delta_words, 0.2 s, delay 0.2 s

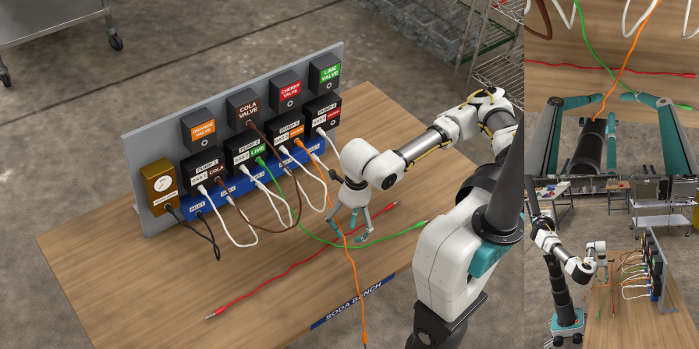R 225 1377 1077, 1 100 0, 98 -1 18, 39, tips 0 -26 199, 23 13 199, -23 13 199. Base. Camera 1492, -1 73 69, 100 1 0

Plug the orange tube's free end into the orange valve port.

R left 5 down 31 near 19 ccw 6 open 1t500500500i500500500m500500500 B500500500
